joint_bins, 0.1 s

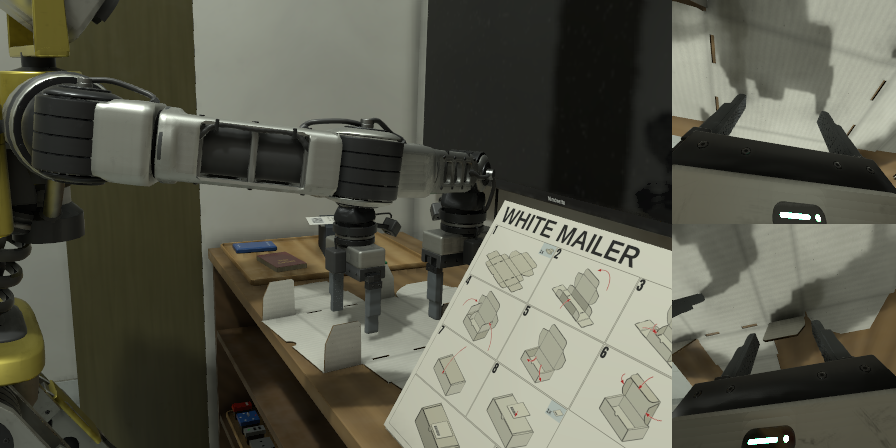R joints 83 26 -92 56 87 -83 -59, 580 -208 60, -1 0 -100, 100 -1 -1, 74. L joints 76 -7 -91 58 78 -83 65, 469 -85 27, 0 0 -100, -1 -100 0, 100. Torso joints 351. Base. Camera -70 -965 414, 49 85 -22, 87 -50 1

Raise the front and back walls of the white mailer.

125 128 128 128 127 130 128 172 125 126 127 124 127 130 126 232 128 128 128 128
